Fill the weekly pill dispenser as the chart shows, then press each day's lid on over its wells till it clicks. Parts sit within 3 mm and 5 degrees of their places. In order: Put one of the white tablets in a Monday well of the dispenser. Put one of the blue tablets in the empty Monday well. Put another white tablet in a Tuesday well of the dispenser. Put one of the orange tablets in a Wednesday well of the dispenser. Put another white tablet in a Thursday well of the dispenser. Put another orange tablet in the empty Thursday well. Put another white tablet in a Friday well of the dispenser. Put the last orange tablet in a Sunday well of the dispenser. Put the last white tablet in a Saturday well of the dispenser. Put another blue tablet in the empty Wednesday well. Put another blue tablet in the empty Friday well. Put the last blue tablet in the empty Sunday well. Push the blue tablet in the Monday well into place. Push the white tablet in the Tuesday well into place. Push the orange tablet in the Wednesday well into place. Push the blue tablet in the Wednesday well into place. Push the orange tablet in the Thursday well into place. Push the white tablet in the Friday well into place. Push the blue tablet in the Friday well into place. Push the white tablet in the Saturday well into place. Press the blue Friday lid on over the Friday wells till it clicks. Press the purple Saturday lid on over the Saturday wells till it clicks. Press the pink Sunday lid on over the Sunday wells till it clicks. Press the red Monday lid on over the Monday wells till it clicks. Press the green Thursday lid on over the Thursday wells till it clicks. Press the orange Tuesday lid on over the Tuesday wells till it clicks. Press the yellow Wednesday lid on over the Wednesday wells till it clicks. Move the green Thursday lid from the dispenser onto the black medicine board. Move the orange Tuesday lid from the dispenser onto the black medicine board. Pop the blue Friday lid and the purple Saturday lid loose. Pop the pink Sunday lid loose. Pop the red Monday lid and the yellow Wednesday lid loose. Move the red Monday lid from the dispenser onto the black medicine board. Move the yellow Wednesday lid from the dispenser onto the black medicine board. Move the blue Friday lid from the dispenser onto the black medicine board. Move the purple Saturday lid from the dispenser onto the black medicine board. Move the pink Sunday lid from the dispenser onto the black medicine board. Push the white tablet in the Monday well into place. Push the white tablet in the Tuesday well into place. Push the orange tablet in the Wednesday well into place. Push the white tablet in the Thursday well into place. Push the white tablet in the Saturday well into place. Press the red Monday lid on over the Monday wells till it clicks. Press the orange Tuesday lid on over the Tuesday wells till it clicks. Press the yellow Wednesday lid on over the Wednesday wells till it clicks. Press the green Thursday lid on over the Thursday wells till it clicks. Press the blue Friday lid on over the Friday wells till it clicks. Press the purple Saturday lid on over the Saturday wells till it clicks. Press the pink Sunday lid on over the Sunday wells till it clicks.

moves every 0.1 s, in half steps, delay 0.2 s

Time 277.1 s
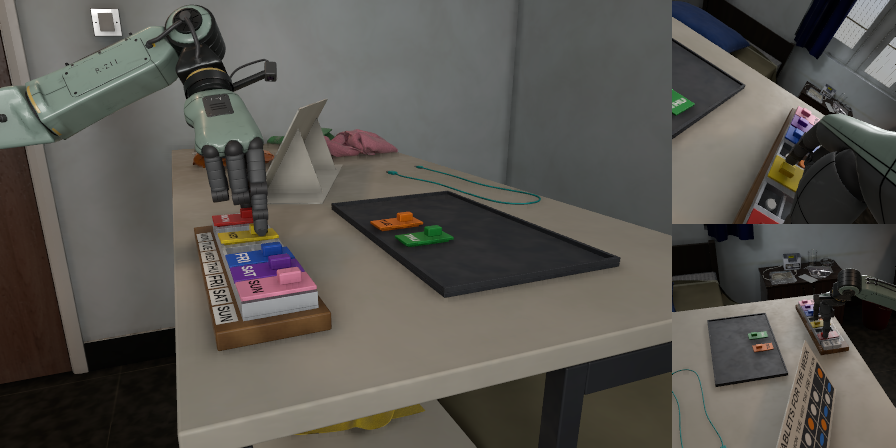C517 R470543410510599504531501405067t519498649i519615651m508553589r487549579e371511414

hold
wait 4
R500494500
R500486500
R500474500
R500466500
